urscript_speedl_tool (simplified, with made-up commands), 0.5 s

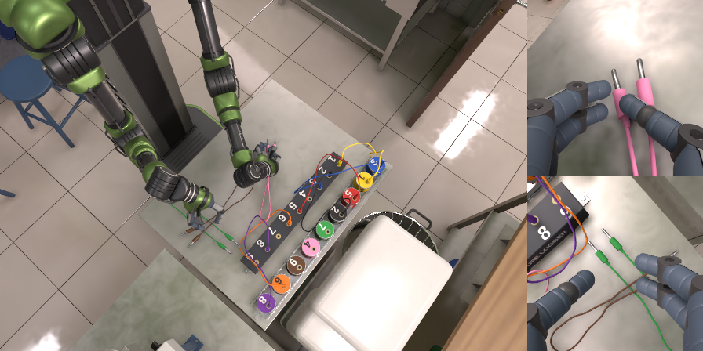R -167 1186 261, 17 91 -38, -96 8 -25, 36, tips 0 -27 145, 12 26 147, -12 26 146. L 22 1342 586, 1 58 81, 91 33 -25, 8, tips 0 12 143, 12 -12 145, -12 -13 145. Base. Camera 1369, 1 94 33, 100 -1 0

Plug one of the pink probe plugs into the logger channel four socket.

right: speedl(in_tool([0.000, 0.000, 0.000, 0.00, 0.00, 0.00]), a=5)
right: rq_move(183)
right: set_thumb([0.000, 0.000, 0.000])
right: set_index([0.000, 0.000, 0.000])
right: set_middle([0.000, 0.000, 0.000])
left: speedl(in_tool([-0.012, 0.015, 0.013, 0.00, 0.00, 0.00]), a=5)
left: rq_move(222)
left: set_thumb([0.000, 0.020, 0.008])
left: set_index([0.000, -0.010, 0.005])
left: set_middle([0.000, -0.006, 0.004])
set_base([0.000, 0.000, 0.000])
